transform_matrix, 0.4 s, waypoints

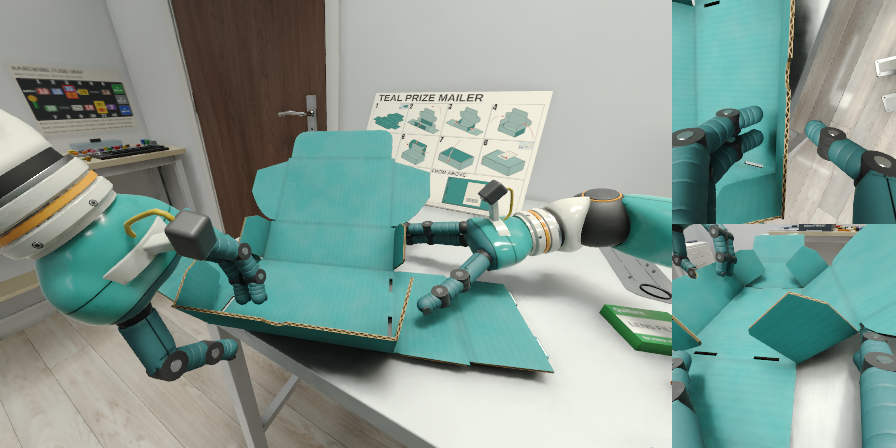R 486 -125 44, 11 95 -31, 99 -11 2, 126, tips 0 -88 139, 12 74 148, -12 70 148. L 381 86 55, 26 -42 -87, -90 23 -38, 36, tips 0 27 146, 12 -26 147, -12 -26 147. Base. Head -3 27. Camera 200 -5 250, 89 -5 -45, -5 -100 0
right matrix: 0.019 0.994 0.108 0.486 0.305 -0.109 0.946 -0.125 0.952 0.015 -0.305 0.044; gripper: 0.126; thumb: 0.000 -0.088 0.139; index: 0.012 0.074 0.148; middle: -0.012 0.070 0.148
left matrix: -0.360 -0.895 0.263 0.381 -0.879 0.231 -0.417 0.086 0.313 -0.382 -0.870 0.055; gripper: 0.036; thumb: 0.000 0.027 0.146; index: 0.012 -0.026 0.147; middle: -0.012 -0.026 0.147
base: 0.000 0.000 0.000
head: -0.052 0.471

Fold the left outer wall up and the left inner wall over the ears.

right matrix: 0.012 0.994 0.106 0.486 0.305 -0.104 0.947 -0.125 0.952 0.021 -0.304 0.044; index: 0.012 0.073 0.149
left matrix: -0.364 -0.893 0.263 0.381 -0.877 0.234 -0.420 0.086 0.314 -0.383 -0.869 0.055; gripper: 0.024; thumb: 0.000 0.020 0.146; index: 0.012 -0.021 0.147; middle: -0.012 -0.021 0.147
head: -0.059 0.464
